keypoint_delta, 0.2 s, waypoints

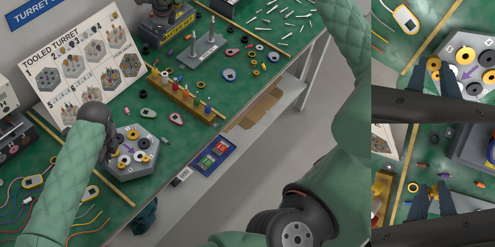R -68 1069 1146, -5 99 11, 15 -10 98, 17. L -213 1084 635, 0 100 0, 28 0 96, 22. Base. Camera 1198, 1 82 58, 100 -2 0

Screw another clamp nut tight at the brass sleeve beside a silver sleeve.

R542504471508498509502503476 L493499524487500481515500522 B500500500
